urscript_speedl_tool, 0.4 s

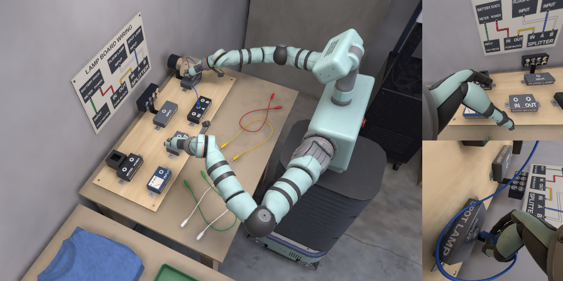R -115 1165 1234, -46 63 63, -81 -1 -59, 3, tips 16 26 91, 15 46 92, 6 38 52. L -113 1040 727, 2 82 57, 100 0 -4, 81, tips 13 10 103, 18 -89 104, 3 -89 105. Base. Camera 2120, 0 82 58, 100 0 0

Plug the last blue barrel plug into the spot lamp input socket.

speedl(in_tool([0.012, 0.000, 0.010, 0.00, 0.00, 0.00]), a=5) # right
rq_move(255) # right
set_thumb([0.000, 0.000, 0.000]) # right
set_index([0.000, 0.000, 0.000]) # right
set_middle([0.000, 0.000, 0.000]) # right
speedl(in_tool([0.000, 0.000, 0.000, 0.00, 0.00, 0.00]), a=5) # left
rq_move(0) # left
set_thumb([0.000, 0.000, 0.000]) # left
set_index([0.000, 0.000, 0.000]) # left
set_middle([0.000, 0.000, 0.000]) # left
set_base([0.000, 0.000, 0.000])
